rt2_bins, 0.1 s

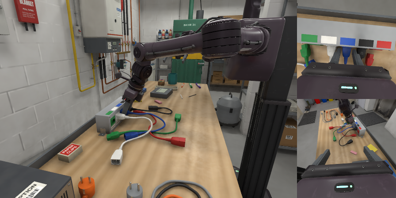R 427 -48 247, 11 85 -52, 99 -14 -1, 110. L 565 360 53, 38 3 -92, 6 -100 0, 37. Camera 244 988 348, 30 -90 -32, -95 -32 0

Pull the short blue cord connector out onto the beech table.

0 128 128 128 128 128 128 0 128 128 128 128 128 128 255
